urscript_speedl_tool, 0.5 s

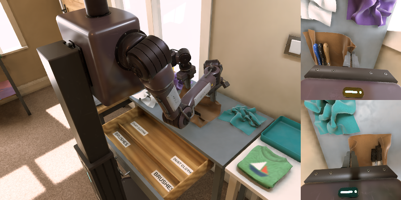R 268 723 948, 12 99 9, -78 15 -61, 3. L 154 723 1093, 12 99 9, 78 -15 61, 3. Base. Camera 1613, -6 59 80, 100 10 0

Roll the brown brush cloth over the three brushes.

speedl(in_tool([0.000, -0.012, 0.012, -0.02, 0.00, 0.00]), a=5) # right
rq_move(246) # right
speedl(in_tool([0.000, 0.014, 0.011, 0.02, 0.00, 0.00]), a=5) # left
rq_move(246) # left
set_base([0.000, 0.000, 0.000])
